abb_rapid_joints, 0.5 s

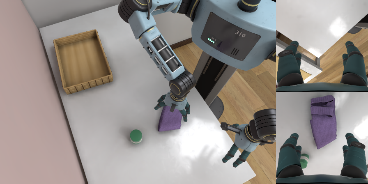R joints 113 16 -118 105 -72 65 154, 404 -19 96, 0 0 -100, -26 97 0, 112, tips 19 -66 131, 19 66 131, -19 66 131, -19 -66 131. L joints 124 63 -120 121 103 -83 69, 405 241 160, 0 0 -100, -97 -26 0, 112, tips 19 66 132, 19 -66 131, -19 -66 131, -19 66 131. Torso joints 635. Base. Camera 764 81 886, -37 -30 -88, -63 78 0
T_ROB_R: MoveAbsJ [113.4,16.3,-118.2,105.3,-72.1,64.9,154.5], vmax, fine, tool0;
T_ROB_R: g_MoveTo 111.7;
T_ROB_R: Set_thumb [19.0,-66.0,131.3];
T_ROB_R: Set_index [18.6,66.2,131.3];
T_ROB_R: Set_middle [-18.6,66.0,131.0];
T_ROB_R: Set_ring [-18.6,-66.0,131.1];
T_ROB_L: MoveAbsJ [123.7,62.6,-120.1,121.2,102.9,-82.7,68.9], vmax, fine, tool0;
T_ROB_L: g_MoveTo 111.7;
T_ROB_L: Set_thumb [18.9,66.0,131.5];
T_ROB_L: Set_index [18.6,-66.0,131.1];
T_ROB_L: Set_middle [-18.6,-65.9,131.3];
T_ROB_L: Set_ring [-18.6,65.8,131.0];
Set_torso [635.0];
Set_base [0.0,0.0,0.0];

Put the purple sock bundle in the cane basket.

T_ROB_R: MoveAbsJ [110.0,13.6,-120.0,102.2,-74.4,62.5,154.7], vmax, fine, tool0;
T_ROB_R: Set_thumb [19.0,-65.9,131.3];
T_ROB_R: Set_index [18.6,65.6,130.7];
T_ROB_R: Set_middle [-18.6,65.6,130.6];
T_ROB_R: Set_ring [-18.6,-65.7,130.6];
T_ROB_L: Set_thumb [18.9,66.0,131.6];
T_ROB_L: Set_index [18.6,-65.9,131.2];
T_ROB_L: Set_middle [-18.6,-65.8,131.4];
T_ROB_L: Set_ring [-18.6,65.6,131.4];
Set_base [0.1,-0.1,0.0];
